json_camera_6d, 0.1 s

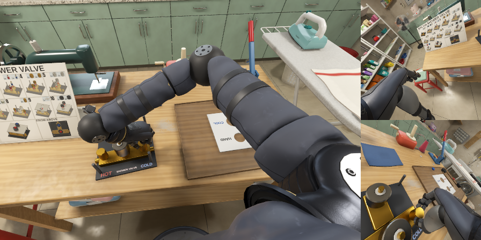R -140 82 606, 0 64 77, 73 -53 44, 21, tips 14 27 124, 24 63 125, 6 64 125, -10 43 56, -22 41 51. L -524 258 150, 0 64 76, 65 58 -49, 96, tips 15 12 123, 21 -106 124, 4 -106 125, -13 -107 122, -28 -104 102. Base. Head -30 50. Camera 594, 0 -64 -77
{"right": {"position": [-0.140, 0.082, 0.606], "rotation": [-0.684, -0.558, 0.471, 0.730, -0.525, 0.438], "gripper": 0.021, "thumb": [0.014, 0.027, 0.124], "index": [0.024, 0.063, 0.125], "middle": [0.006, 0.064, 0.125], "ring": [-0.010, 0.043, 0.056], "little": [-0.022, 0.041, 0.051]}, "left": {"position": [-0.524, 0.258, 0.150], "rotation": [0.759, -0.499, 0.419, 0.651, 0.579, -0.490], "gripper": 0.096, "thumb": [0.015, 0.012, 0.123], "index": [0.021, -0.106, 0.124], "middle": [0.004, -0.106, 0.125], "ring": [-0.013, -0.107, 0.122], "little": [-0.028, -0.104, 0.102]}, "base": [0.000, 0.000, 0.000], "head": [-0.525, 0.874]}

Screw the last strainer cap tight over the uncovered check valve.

{"right": {"position": [-0.142, 0.081, 0.605], "rotation": [-0.780, -0.479, 0.404, 0.626, -0.599, 0.499], "gripper": 0.009, "thumb": [0.013, 0.026, 0.124], "index": [0.024, 0.063, 0.125], "middle": [0.006, 0.065, 0.126], "ring": [-0.010, 0.043, 0.056], "little": [-0.021, 0.041, 0.052]}, "left": {"position": [-0.524, 0.258, 0.150], "rotation": [0.759, -0.499, 0.419, 0.651, 0.579, -0.490], "gripper": 0.096, "thumb": [0.015, 0.012, 0.123], "index": [0.021, -0.106, 0.124], "middle": [0.004, -0.106, 0.125], "ring": [-0.013, -0.107, 0.122], "little": [-0.028, -0.104, 0.102]}, "base": [0.000, 0.000, 0.000], "head": [-0.524, 0.874]}
